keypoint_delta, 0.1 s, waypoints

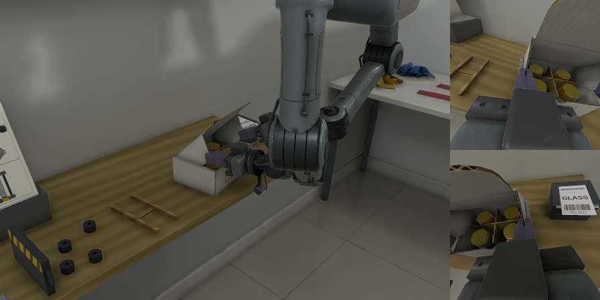R 75 547 1179, -76 43 48, 53 0 85, 3. L -23 548 1023, -83 20 52, 53 0 85, 3. Base. Camera 660, 1 46 89, 100 -3 0

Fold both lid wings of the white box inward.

R499500500494504488508503511 L500498500504506505499505498 B500500500
